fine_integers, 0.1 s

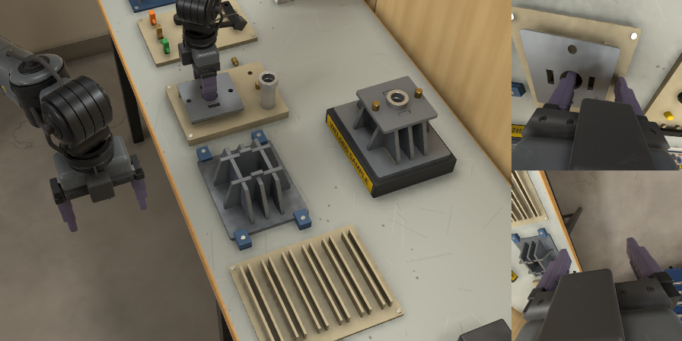R 355 -102 246, 0 0 -100, 0 -100 0, 94. L -51 177 36, 0 0 -100, -100 4 0, 63. Base. Camera 990 -113 1070, -59 23 -78, 37 93 -1
35545,-10238,24603,31415,-2,-1,9400,-5074,17706,3562,-21696,22680,-14,6329,0,0,0

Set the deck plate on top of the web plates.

35548,-10233,24609,31416,-2,0,9400,-5066,17688,3597,-21697,22682,-22,2423,4,1,0
